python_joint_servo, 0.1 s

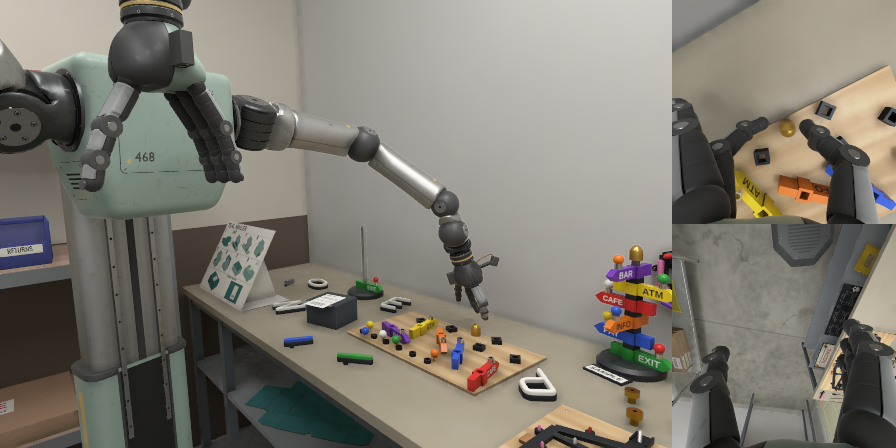R joints -37 142 61 118 -77 38 74, 444 -195 486, 0 0 -100, 0 100 0, 126, tips 0 -75 145, 23 74 147, 0 74 147, -23 74 147. L joints 62 79 -101 72 -37 -6 -142, 445 697 74, 23 22 -95, 67 -74 0, 35, tips 0 27 145, 23 -101 131, 0 -26 146, -23 -102 129. Torso joints 936. Base. Camera 880 -448 485, -63 77 -13, 78 63 -4
right.servo_j([-0.649, 2.474, 1.061, 2.068, -1.341, 0.661, 1.293])
right.gripper.move(0.126)
right.move_thumb(0.000, -0.075, 0.145)
right.move_index(0.023, 0.074, 0.147)
right.move_middle(0.000, 0.074, 0.147)
right.move_ring(-0.023, 0.074, 0.147)
left.servo_j([1.087, 1.380, -1.761, 1.265, -0.652, -0.104, -2.476])
left.gripper.move(0.035)
left.move_thumb(0.000, 0.027, 0.145)
left.move_index(0.023, -0.101, 0.131)
left.move_middle(0.000, -0.026, 0.146)
left.move_ring(-0.023, -0.102, 0.129)
torso.move(0.936)
base.move(0.000, 0.000, 0.000)

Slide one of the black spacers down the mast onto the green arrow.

right.servo_j([-0.648, 2.474, 1.062, 2.070, -1.341, 0.662, 1.294])
left.servo_j([1.140, 1.283, -1.827, 1.172, -0.643, -0.013, -2.641])
left.move_index(0.023, -0.103, 0.128)
left.move_middle(0.000, -0.025, 0.146)
left.move_ring(-0.023, -0.103, 0.129)
